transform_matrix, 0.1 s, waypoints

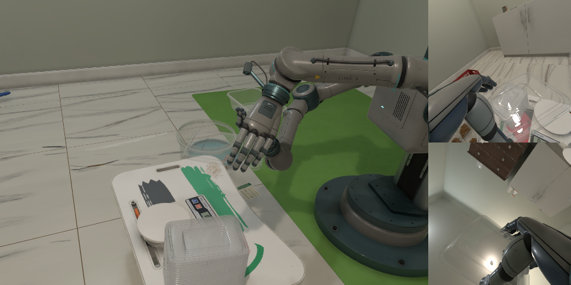R 614 28 556, 2 -6 100, 95 31 0, 93, tips 15 -10 122, 21 101 120, 4 100 123, -12 102 121, -29 103 97. L 717 270 573, 31 -11 -94, -42 -91 -3, 93, tips 15 23 116, 21 -113 113, 4 -117 117, -12 -117 113, -28 -104 96. Camera 902 923 1002, -16 -84 -52, -99 15 6
right matrix: 0.311 0.950 0.019 0.614 -0.948 0.311 -0.065 0.028 -0.067 0.002 0.998 0.556; gripper: 0.093; thumb: 0.015 -0.010 0.122; index: 0.021 0.101 0.120; middle: 0.004 0.100 0.123; ring: -0.012 0.102 0.121; little: -0.029 0.103 0.097
left matrix: 0.849 -0.424 0.314 0.717 -0.410 -0.905 -0.113 0.270 0.333 -0.033 -0.943 0.573; gripper: 0.093; thumb: 0.015 0.023 0.116; index: 0.021 -0.113 0.113; middle: 0.004 -0.117 0.117; ring: -0.012 -0.117 0.113; little: -0.028 -0.104 0.096

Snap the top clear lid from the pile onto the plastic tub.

right matrix: 0.317 0.948 0.015 0.615 -0.947 0.317 -0.055 0.028 -0.057 0.003 0.998 0.557; gripper: 0.081; thumb: 0.014 0.010 0.125; index: 0.021 0.095 0.122; middle: 0.005 0.094 0.123; ring: -0.012 0.099 0.122
left matrix: 0.707 -0.655 0.266 0.687 -0.624 -0.755 -0.201 0.204 0.332 -0.024 -0.943 0.623; thumb: 0.014 0.022 0.116; middle: 0.004 -0.113 0.118; ring: -0.012 -0.116 0.113
